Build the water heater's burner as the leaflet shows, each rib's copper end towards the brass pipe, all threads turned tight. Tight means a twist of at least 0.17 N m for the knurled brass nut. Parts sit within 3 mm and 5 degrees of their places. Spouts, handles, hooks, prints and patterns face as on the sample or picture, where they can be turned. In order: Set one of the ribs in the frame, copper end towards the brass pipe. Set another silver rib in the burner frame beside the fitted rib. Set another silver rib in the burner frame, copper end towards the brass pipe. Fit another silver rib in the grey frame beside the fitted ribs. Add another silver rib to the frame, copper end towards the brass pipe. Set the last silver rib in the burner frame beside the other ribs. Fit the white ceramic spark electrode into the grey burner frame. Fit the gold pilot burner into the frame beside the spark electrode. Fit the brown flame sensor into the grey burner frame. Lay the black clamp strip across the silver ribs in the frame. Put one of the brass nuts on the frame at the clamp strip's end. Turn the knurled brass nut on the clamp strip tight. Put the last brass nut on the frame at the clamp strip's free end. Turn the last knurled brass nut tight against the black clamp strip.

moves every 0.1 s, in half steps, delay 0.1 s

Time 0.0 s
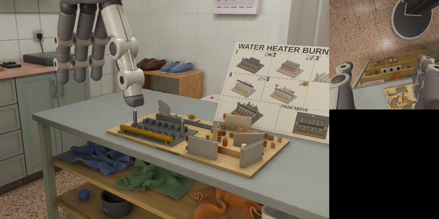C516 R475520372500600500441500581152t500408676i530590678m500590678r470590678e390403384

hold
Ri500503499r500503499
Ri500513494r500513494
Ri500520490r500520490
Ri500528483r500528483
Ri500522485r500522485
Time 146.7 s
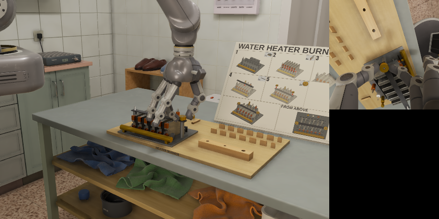C516 R512571490500600500410500457025t500475675i530602674m500523677r470595676e450424482

Rt500498501i500513491r500520488
Ri500508494r500515489
Ri500508493r500511491
Ri500508493
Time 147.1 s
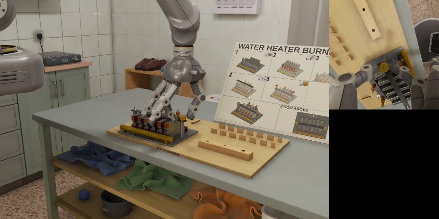C516 R512571490500600500410500457031t500472676i530617663m500526678r470618662e450424482

Ri500505496r500504496
Rr500502498
R500498500500496500500i500504496
R500498500500478500500
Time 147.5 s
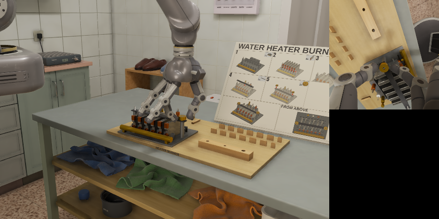C516 R512571490500600500410500455031t500472676i530623659m500526678r470624657e450424482

R501498497500458500500
R502500499500444500500
R500500500500436500500
R500500500500438500500
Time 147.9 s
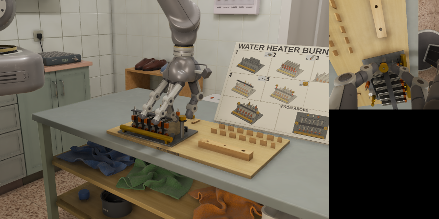C516 R512571490500600500431500428031t500472676i530624657m500526678r470624657e452423478

R500498500500450500500
R500500500501472502500
R500500500
hold
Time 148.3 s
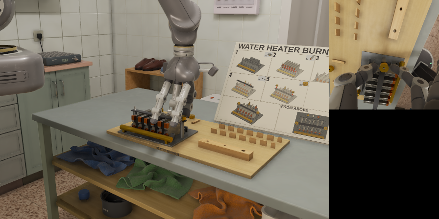C516 R512570490500600500456500410031t500472676i530624657m500526678r470624657e454423475

hold
R500502500
R500504500t500504500m500496500
Rt500505500
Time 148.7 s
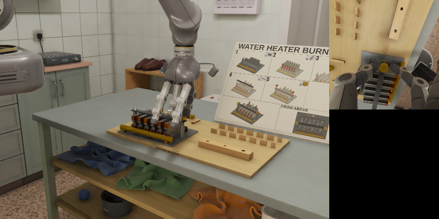C516 R512571490500600500456500410030t500472676i530624657m500526678r470624657e454423475

Rt500505500m500495500
Rt500505500m500495500
Rt500505500m500496500
Rt500499500m500499500
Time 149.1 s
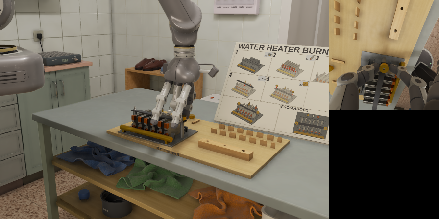C516 R512571490500600500456500410021t500477676i530624657m500521678r470624657e454423475

Rt500511496i500497503m500484494r500497503
Rt500522490i500493506m500467484r500495504
R500500500500502500500t500531485i500493506m500457475r500492506
R500498500500510500500i500492506r500492506e500498496
R500498500499520498500i500492506m500458476r500492506
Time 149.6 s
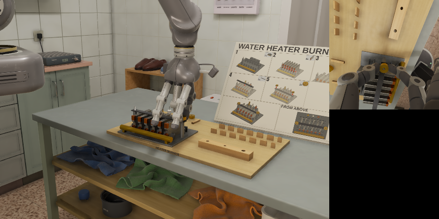C516 R512571490500600500453500412016t500479675i530617663m500519677r470617663e454423475

R500498500502528499500i500492506r500492505
R500498500502530499500i500492505r500492505
R500498500500528500500i500492505r500492505
R500498500500524500500i500492505r500493504
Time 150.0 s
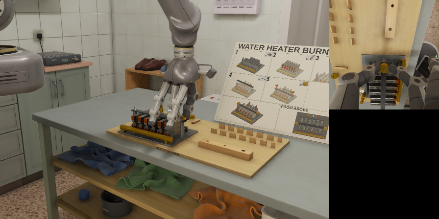C516 R512571490500600500437500422016t500479675i530608669m500519677r470608668e453423477

R500498500500516500500i500492505r500493504
Ri500493504r500493504
R500500500500500500500
Rr500495503
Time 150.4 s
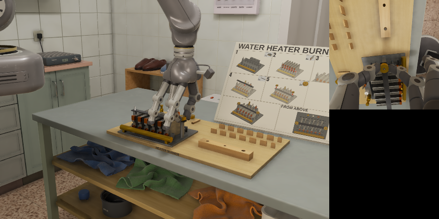C516 R512571490500600500431500428016t500479675i530600674m500519677r470600673e453424478

Ri500498501r500495503
hold
hold
Rt500526488i500499500m500461479r500499500
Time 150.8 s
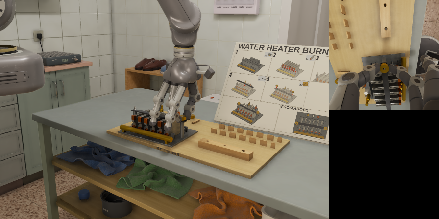C516 R512571490500600500432500427016t500479675i530598676m500519677r470595676e453424478

Rt500512495m500481492
Rt500499500i500501500m500500501r500501499
Rt500498500m500501500
Rt500497500m500502500r500501500
Rt500497500m500503499
